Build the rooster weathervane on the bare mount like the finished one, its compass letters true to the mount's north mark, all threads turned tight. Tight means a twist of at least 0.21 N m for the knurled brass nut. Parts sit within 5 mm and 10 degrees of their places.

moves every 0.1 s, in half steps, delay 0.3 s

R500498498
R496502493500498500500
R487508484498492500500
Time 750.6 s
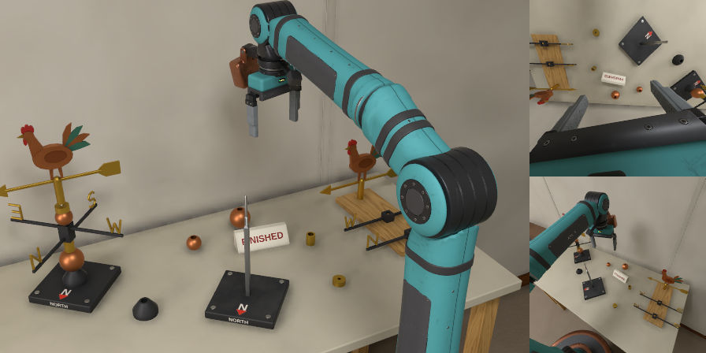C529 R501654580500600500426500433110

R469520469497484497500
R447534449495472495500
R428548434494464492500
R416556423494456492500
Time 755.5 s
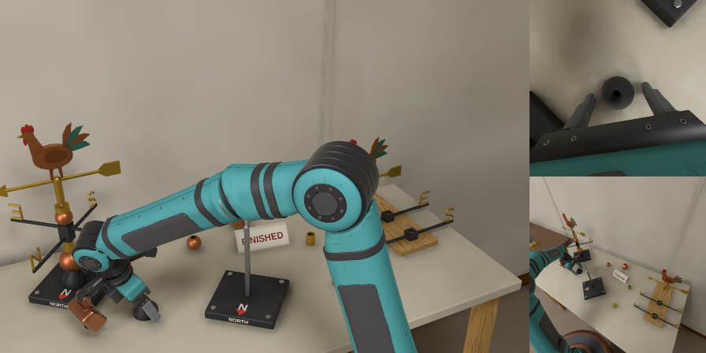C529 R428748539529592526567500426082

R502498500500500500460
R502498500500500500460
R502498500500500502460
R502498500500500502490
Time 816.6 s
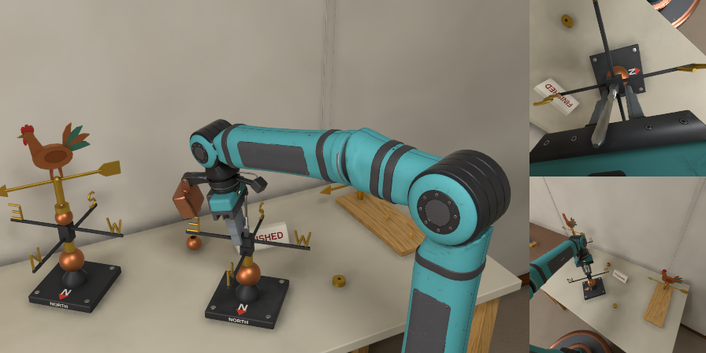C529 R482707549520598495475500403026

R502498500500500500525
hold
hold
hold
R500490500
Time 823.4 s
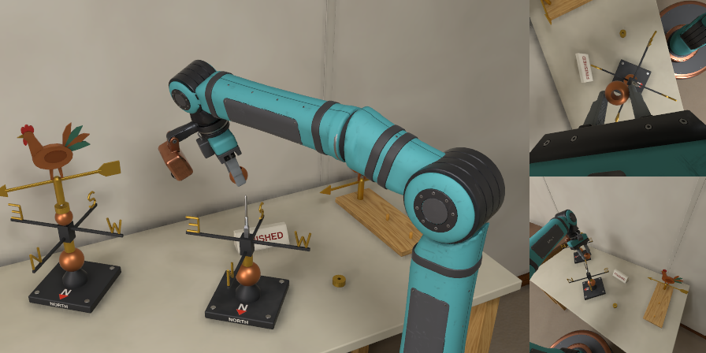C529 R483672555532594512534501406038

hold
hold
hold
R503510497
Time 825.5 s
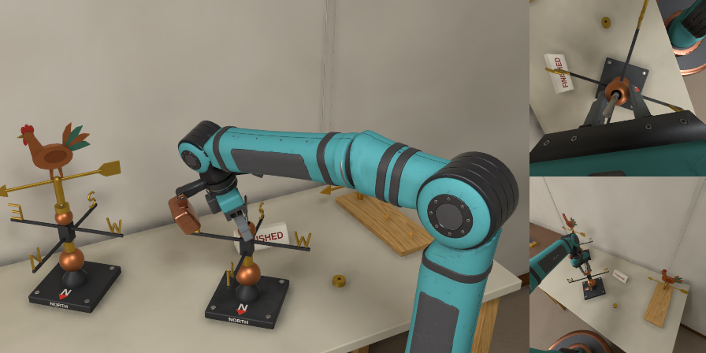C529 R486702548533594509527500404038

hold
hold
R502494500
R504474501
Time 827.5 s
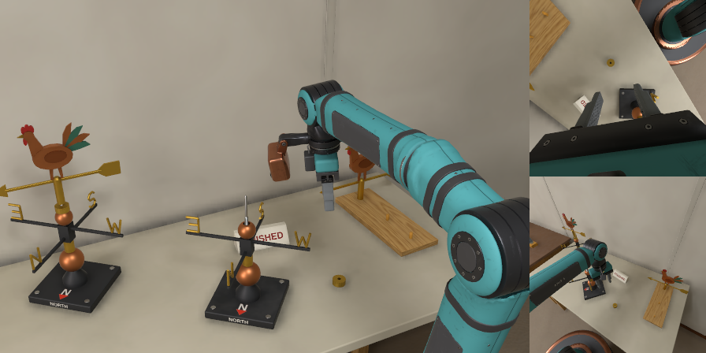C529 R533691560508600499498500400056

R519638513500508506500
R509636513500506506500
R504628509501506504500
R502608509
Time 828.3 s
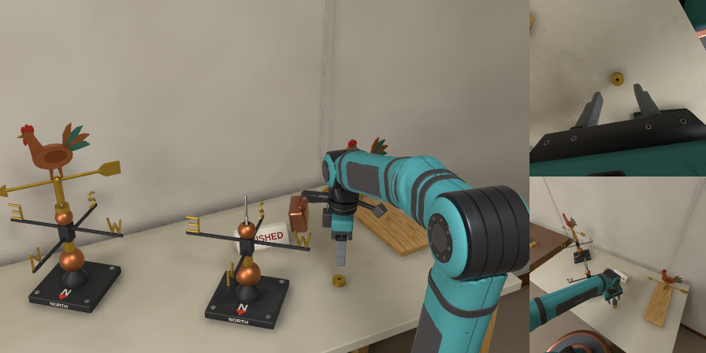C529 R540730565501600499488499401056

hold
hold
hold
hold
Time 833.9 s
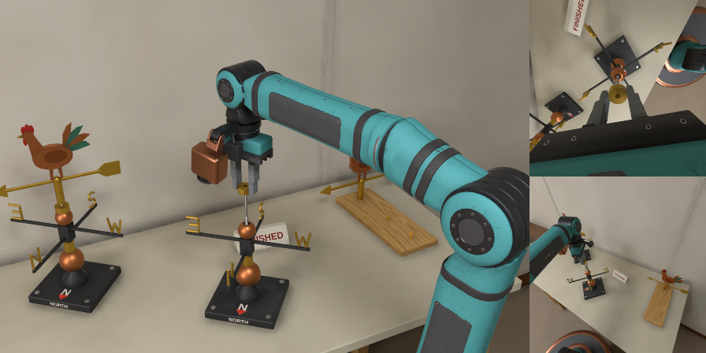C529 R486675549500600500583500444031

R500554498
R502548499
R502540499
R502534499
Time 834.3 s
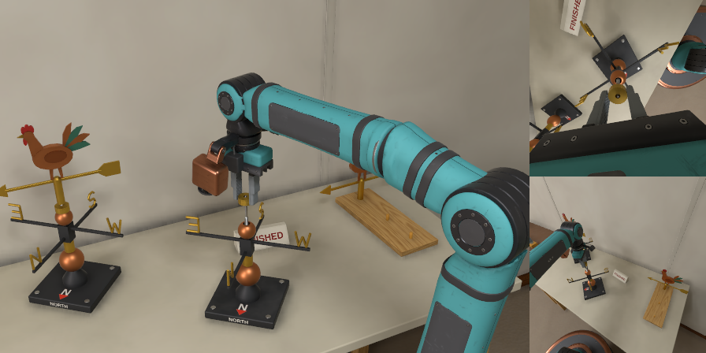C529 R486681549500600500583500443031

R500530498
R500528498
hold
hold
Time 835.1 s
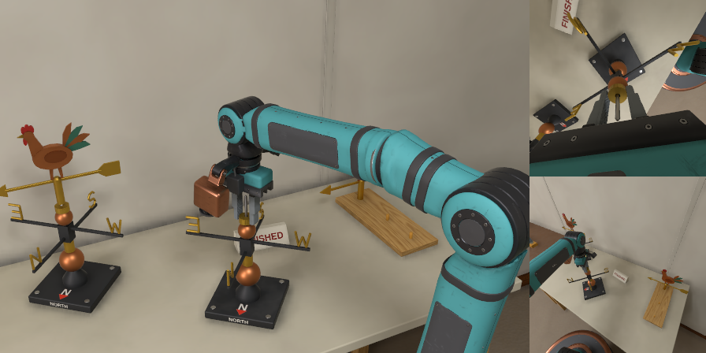C529 R486694549500600500583500443031

R500502500500586500500
R500502500500622500500
R500502500500636500500
R502502500500642500500
R502502500500642500500
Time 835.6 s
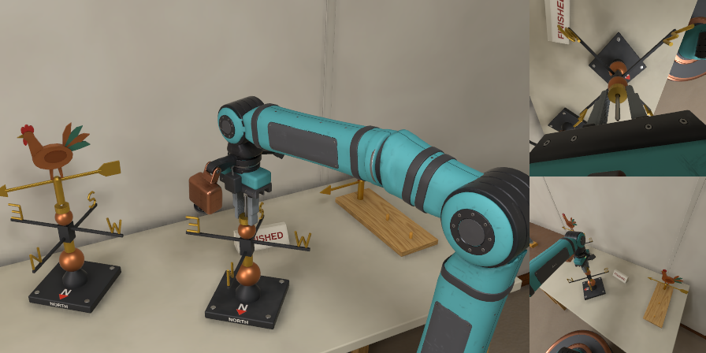C529 R486694549500600500565500424031

R502502500500642500500
R502502500500642500500
R500502498500642500500
R500502498500642500500
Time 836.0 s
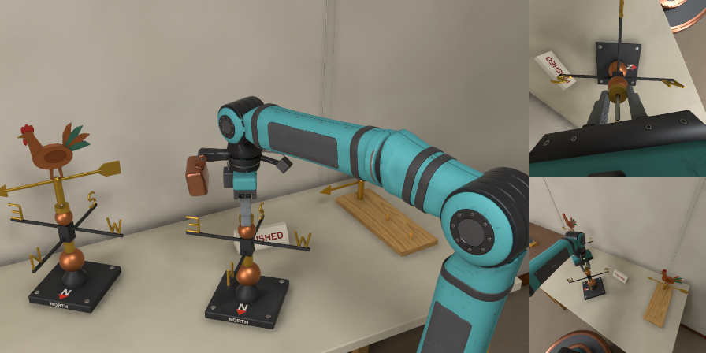C529 R486694549500600500493500400031

R500502498500642500500
R500502498500642500500
R500502498500642500500
R500502498500642500500
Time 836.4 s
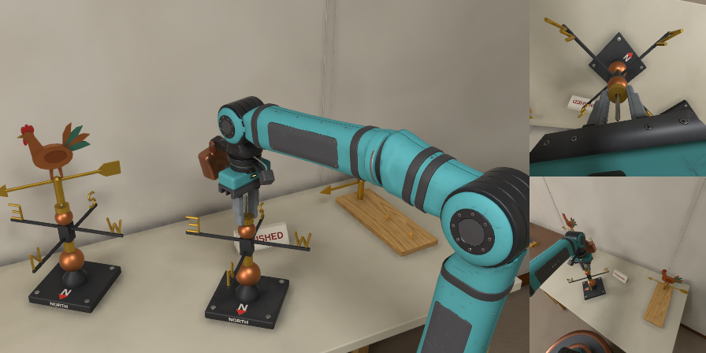C529 R486694549500600500424500435031

R500502498500642500500
R500502498500642500500
R500502498500642500500
R500502498500642500500
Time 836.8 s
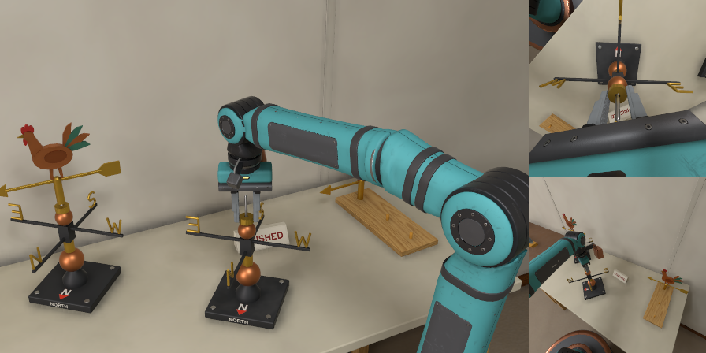C529 R486694549500600500400500508031

R500502498500642500500
R500502500500642500500
R500502500500642500500
R500502500500642500500
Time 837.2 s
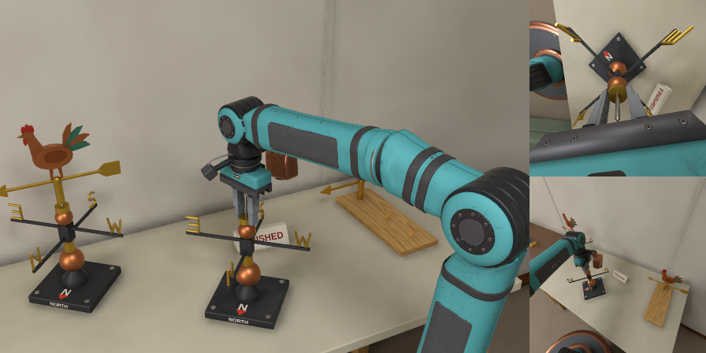C529 R486694549500600500428500570031

R500504500500642500500
R500504500500636500500
R500502500500598500500
R500502500500556500500
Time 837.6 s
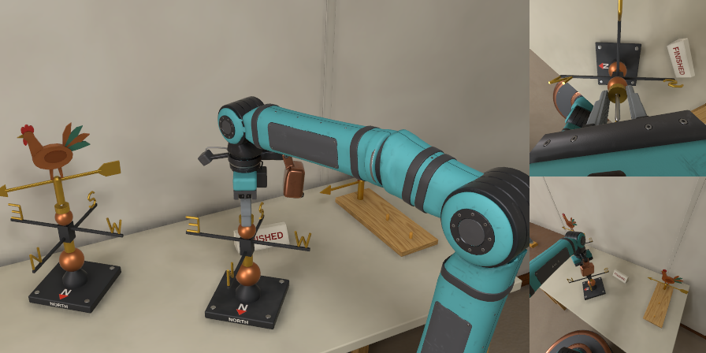C529 R486694549500600500509500600031

hold
hold
hold
hold
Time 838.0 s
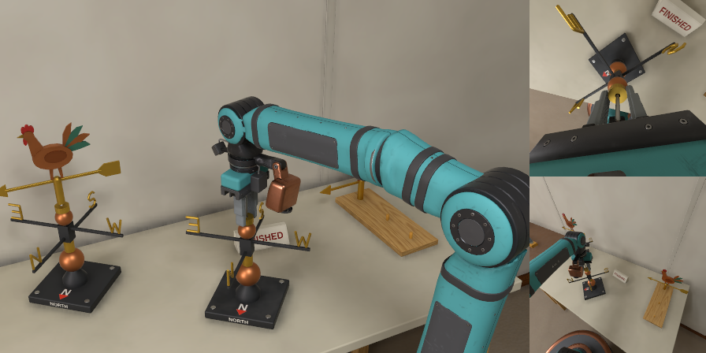C529 R486694549500600500557500582031

R500504500500500500512
hold
hold
hold
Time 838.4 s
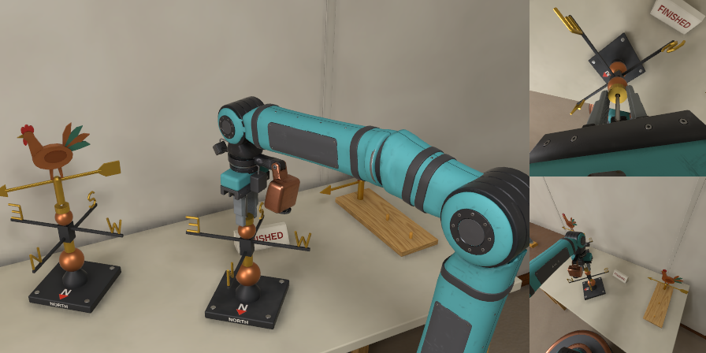C529 R486694549500600500558500581031

R500496498502476500500
R500496498500432500500
R500496498500390500500
R502498499500364500500
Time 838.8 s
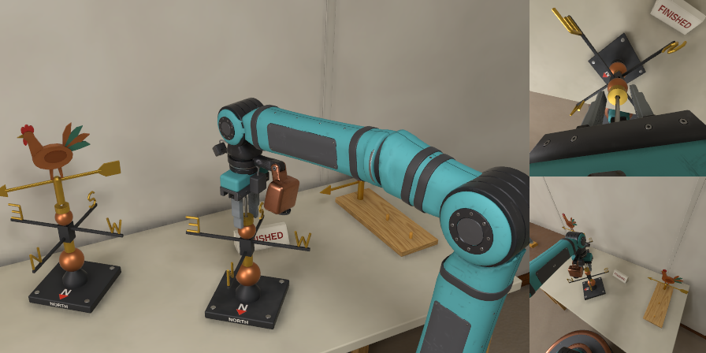C529 R486695549500600500558500582043

R502498499500354500500
R502498499500352500500
R500498498500352500500
R500498498500352500500
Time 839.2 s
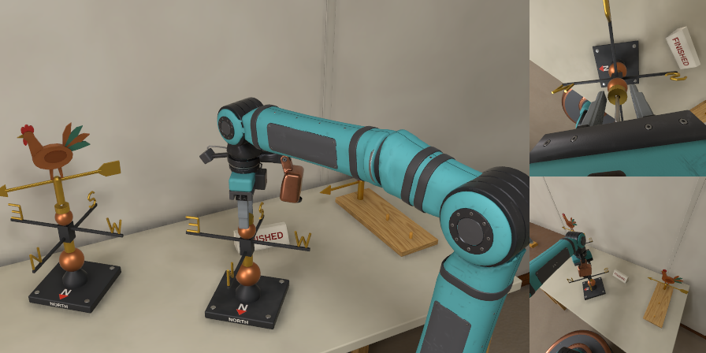C529 R486694549500600500503500600043

R500498498502352500500
R502496499501352502500
R502496499500352502500
R502498499500350500500
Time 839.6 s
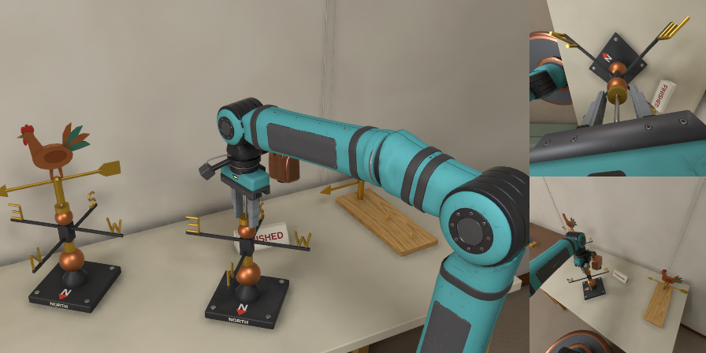C529 R486695549501600500428501570043

R500498498500350500500
R500498498500350500500
R500498498500352502500
R502498499500352502500
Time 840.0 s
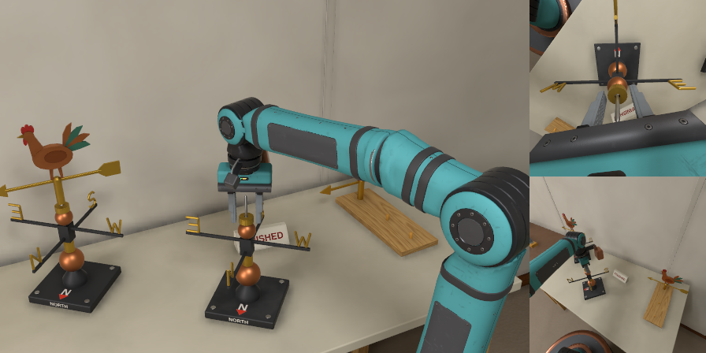C529 R486694549500600500400500504043

R502498499500352502500
R502496499500352500500
R500496500500352500500
R500498500500352500500
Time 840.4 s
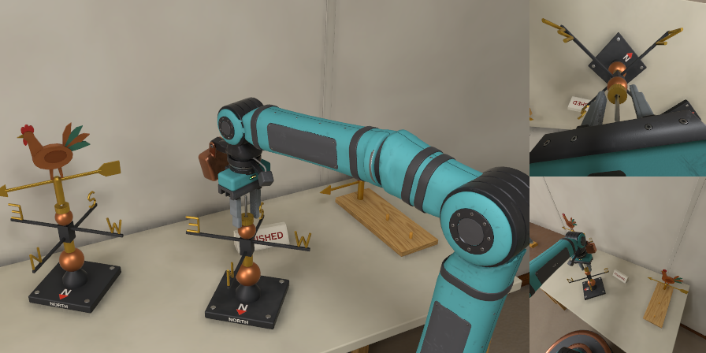C529 R486694549500600500438500422043

R500498498500352500500
R502498499500350500500
R502498499500350500500
R502498499500350500500
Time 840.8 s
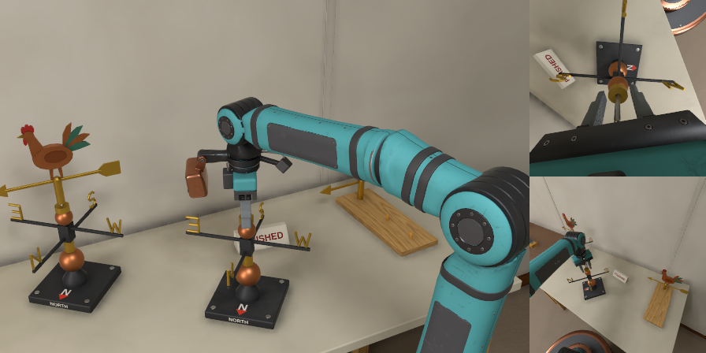C529 R486694549500600500506500400043

R502498499498352500500
R500498498498352500500
R500498500498352500500
R500498500500352500500
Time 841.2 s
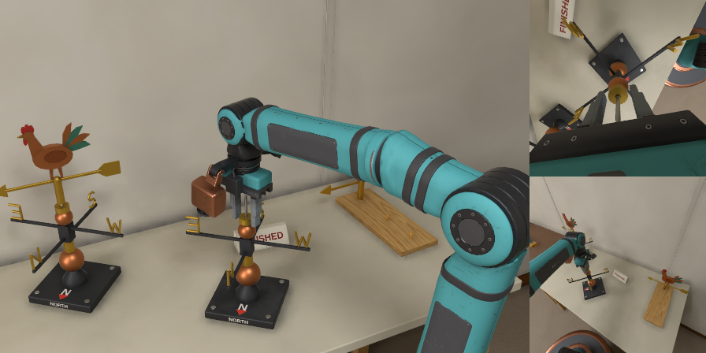C529 R486694549500600500584500446043

R502498499500376500500
R502496499500420500500
R500498498500488500460
R500498498500556500460
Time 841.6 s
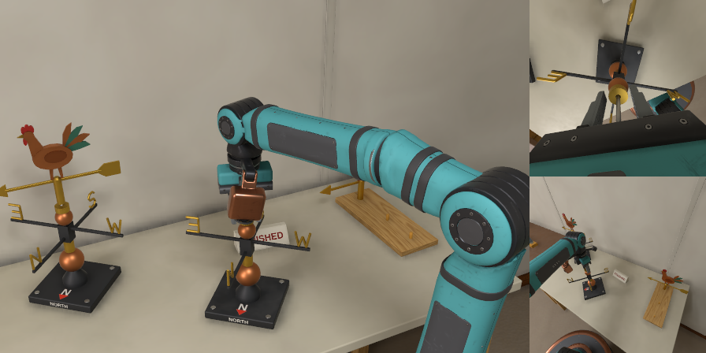C529 R486694549500600500597500525043

R500498498500608500461
R500498498500636500500
R500498498500646500500
R500498498500648500500
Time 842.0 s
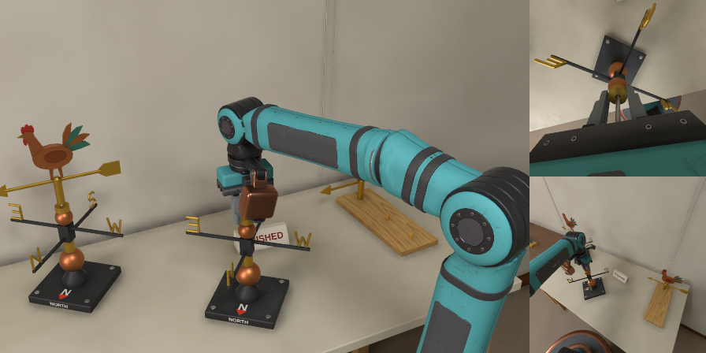C529 R486694549500600500595500530031

R500498498500648500500
R500498498500650500500
R500498498500650500500
R500498498500650500500
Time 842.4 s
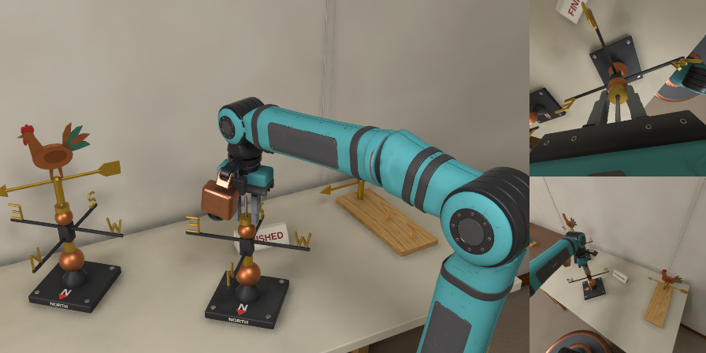C529 R486694549500600500588500452031

R499498498500648500500
R498498500500648500500
R498498500500648500500
R498498500500648500500
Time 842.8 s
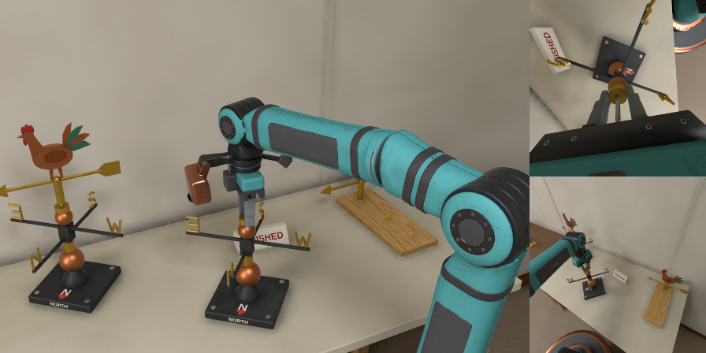C529 R486694549500600500533500406031

R498498500500648500500
R500498500500650500500
R500498500500650500500
R500498500500650500500
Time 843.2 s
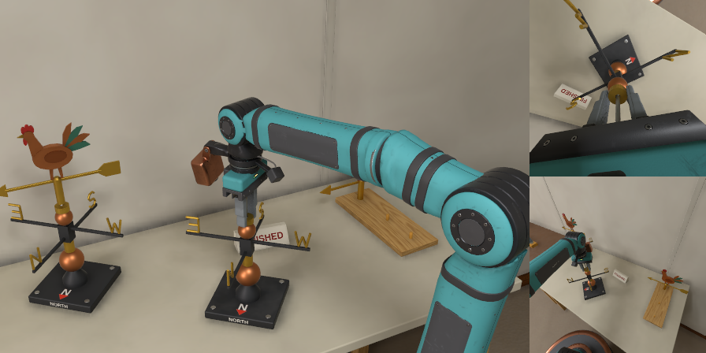C529 R486694549500600500444500417031

R500498500500648500500
R500498500500648500500
R500498500500648500500
R500498500500648500500
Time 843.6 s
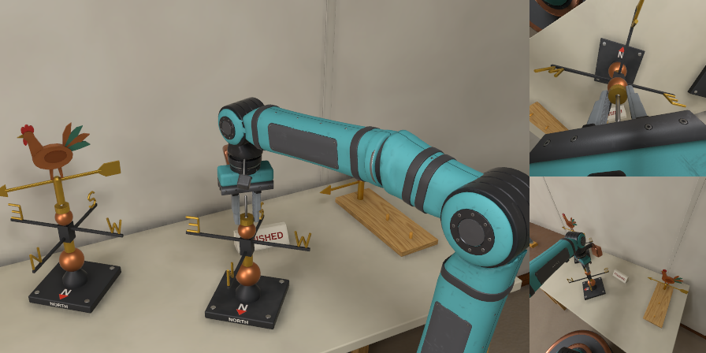C529 R486694548500600500401500486031

R500498500500650500500
R502498500500650500500
R502498500500650500500
R502498500500648500500
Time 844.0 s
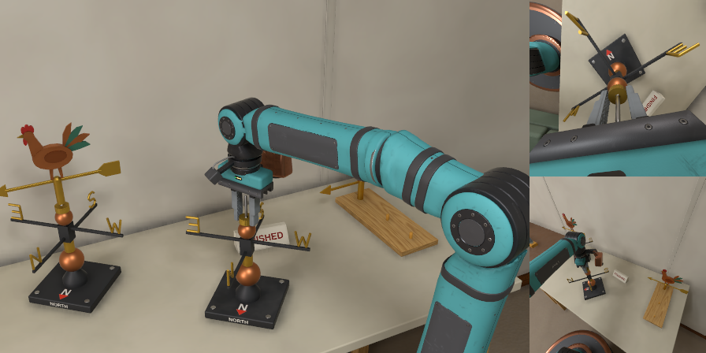C529 R486694549500600500417500556031

R502498500500648500500
R502498500500648500500
R502498500500624500500
R502498499500580500500
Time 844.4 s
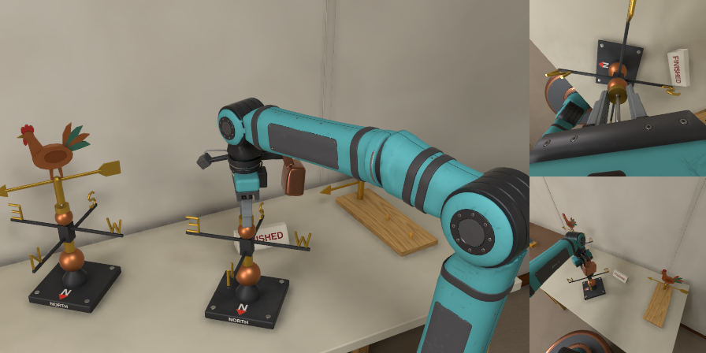C529 R486694549500600500496500600031

hold
hold
hold
hold
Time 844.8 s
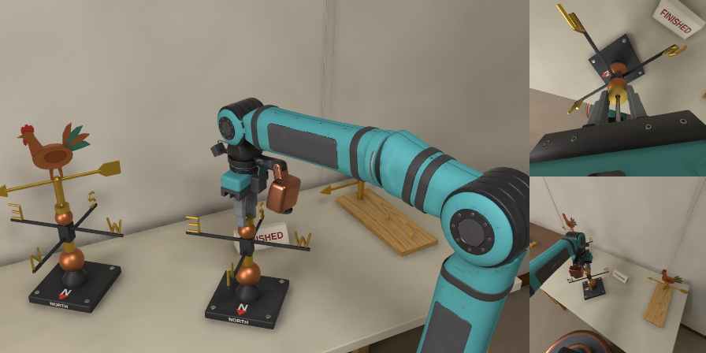C529 R486694549500600500556500583031

R502498499500500500512
hold
hold
hold
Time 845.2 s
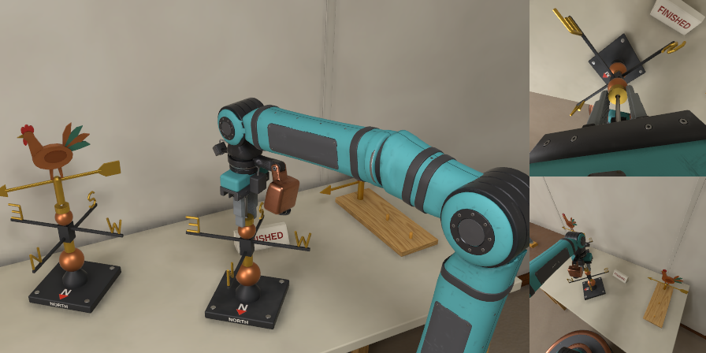C529 R486694549500600500558500581031

R500498500500492500500
R500498498500454500500
R500498498500410500500
R500498498500374500500
R500498498500358500500
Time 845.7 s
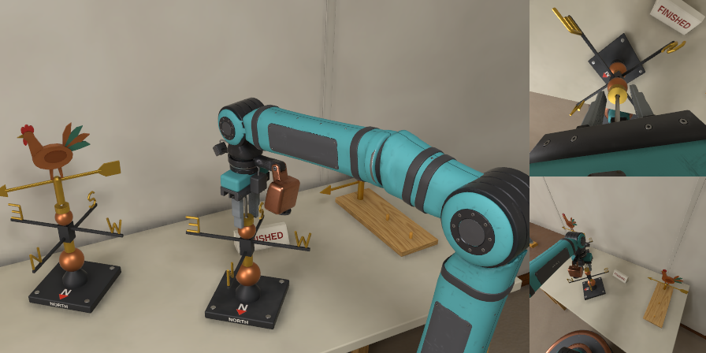C529 R486694549500600500558500582043

R500498498500354500500
R502498499500352500500
R502498499500352500500
R502498499502350500500
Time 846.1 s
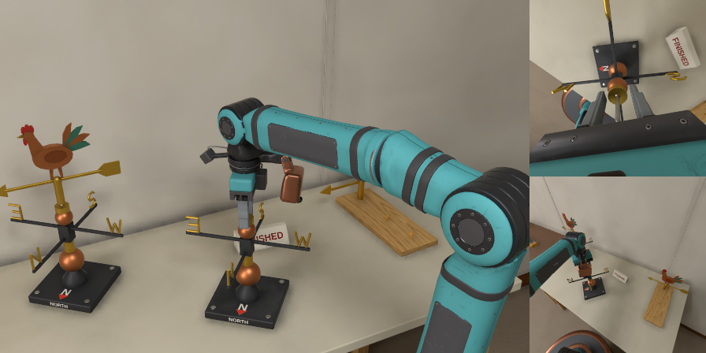C529 R486694549500600500503500600043

R500498498502350500500
R500498498502352500500
R500498498500352500500
R502498500500352500500
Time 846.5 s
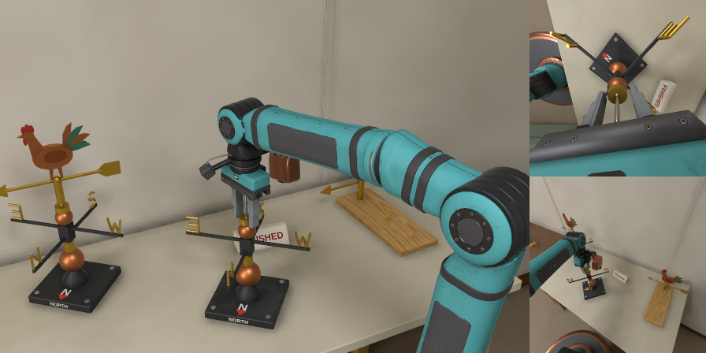C529 R486694549500600500428500570043

R502498499500352500500
R502498499500352502500
R500498498500352502500
R500498498500350502500
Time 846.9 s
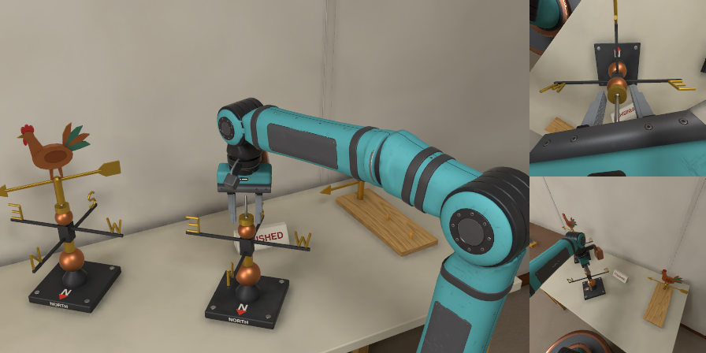C529 R486695549500600500400500494043

R500498498500350500500
R502498499500350500500
R502498499500352500500
R502498500500352500500
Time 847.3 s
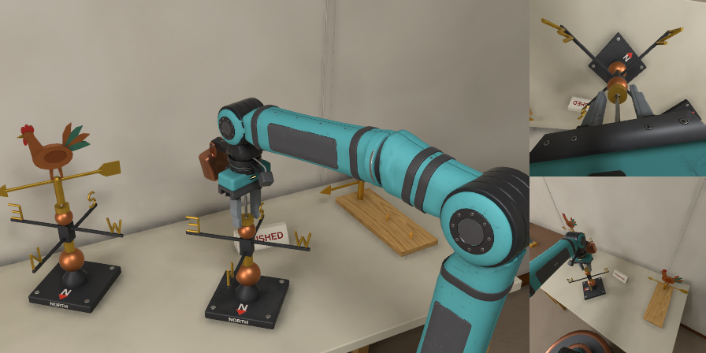C529 R486695549500600500438500422043

R502498500500352500500
R500498498500352500500
R500498498500352500500
R500498498500352500500
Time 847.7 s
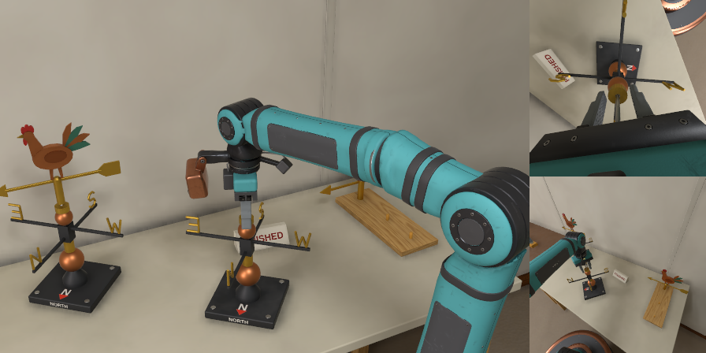C529 R486695549500600500516500401043

R502498499498352500500
R502498499498350500500
R502498500500350500500
R500498500500358500500
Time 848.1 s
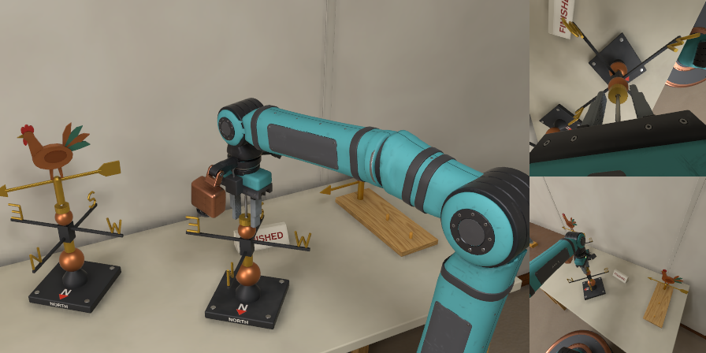C529 R486695549500600500584500446043

R500498498500398500500
R500498498500450500460
R500498498500524500460
R502498499500586500461
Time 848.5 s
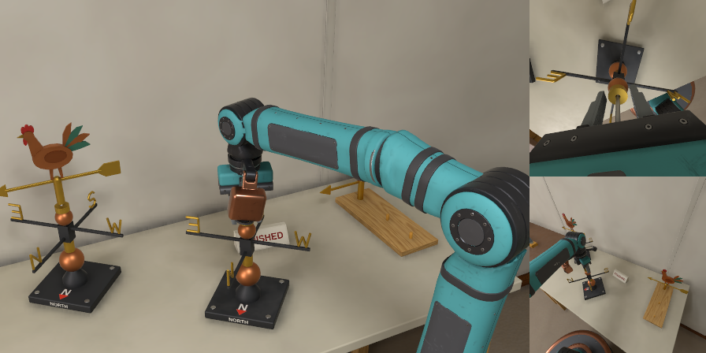C529 R486695549500600500597500525043

R500498498500626500500
R500498498500642500500
R500498498500646500500
R500498498500648500500
